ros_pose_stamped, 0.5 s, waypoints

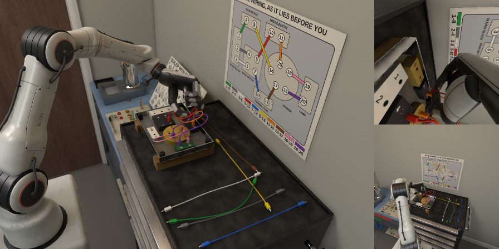R 632 159 95, -8 -79 -60, 100 -10 0, 0, tips 25 53 154, 26 79 157, 9 63 93, -14 60 83, -31 58 75. Base. Camera 238 -651 740, 34 72 -60, 91 -42 0
pose: {position: {x: 0.6324, y: 0.1586, z: 0.0947}, orientation: {x: 0.663, y: 0.601, z: -0.332, w: 0.298}}
gripper: {position: 0.0000}
thumb: {thumb_x: 0.0246, thumb_y: 0.0526, thumb_z: 0.1538}
index: {index_x: 0.0260, index_y: 0.0793, index_z: 0.1568}
middle: {middle_x: 0.0094, middle_y: 0.0627, middle_z: 0.0926}
ring: {ring_x: -0.0142, ring_y: 0.0599, ring_z: 0.0827}
little: {little_x: -0.0307, little_y: 0.0580, little_z: 0.0750}
base: {forward: 0.0000, left: 0.0000, turn_left: 0.000}

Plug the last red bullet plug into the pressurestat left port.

pose: {position: {x: 0.6318, y: 0.1608, z: 0.0836}, orientation: {x: 0.663, y: 0.601, z: -0.332, w: 0.298}}
thumb: {thumb_x: 0.0255, thumb_y: 0.0567, thumb_z: 0.1521}
index: {index_x: 0.0267, index_y: 0.0747, index_z: 0.1543}
middle: {middle_x: 0.0094, middle_y: 0.0637, middle_z: 0.0896}
ring: {ring_x: -0.0142, ring_y: 0.0605, ring_z: 0.0803}
little: {little_x: -0.0307, little_y: 0.0590, little_z: 0.0734}
